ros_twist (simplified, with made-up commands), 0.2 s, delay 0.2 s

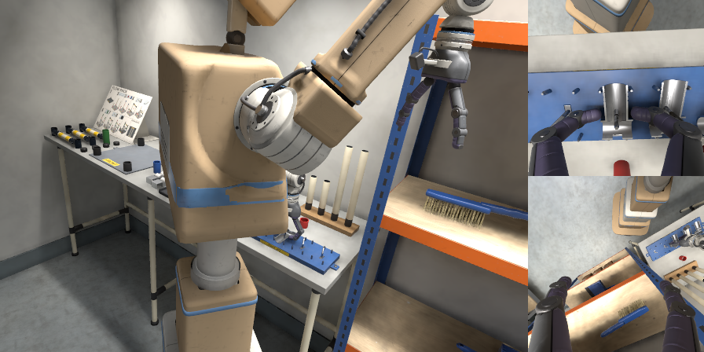R 364 -188 532, 0 0 -100, 0 100 0, 126, tips 0 -74 146, 0 74 147. L 297 211 27, 0 0 -100, -55 83 0, 38, tips 0 28 130, 0 -27 131. Base. Camera -172 -676 670, 35 85 -39, 94 -34 10

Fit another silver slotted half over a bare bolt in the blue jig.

right_twist: {linear: {x: 0.000, y: 0.000, z: 0.000}, angular: {x: 0.00, y: 0.00, z: 0.00}}
right_gripper: {position: 0.126}
right_thumb: {thumb_x: 0.000, thumb_y: 0.000, thumb_z: 0.000}
right_index: {index_x: 0.000, index_y: 0.000, index_z: 0.000}
left_twist: {linear: {x: -0.004, y: 0.002, z: 0.023}, angular: {x: 0.00, y: 0.00, z: 0.00}}
left_gripper: {position: 0.040}
left_thumb: {thumb_x: 0.000, thumb_y: 0.000, thumb_z: 0.000}
left_index: {index_x: 0.000, index_y: 0.000, index_z: 0.000}
cmd_vel: {linear: {x: 0.000, y: 0.000}, angular: {z: 0.00}}
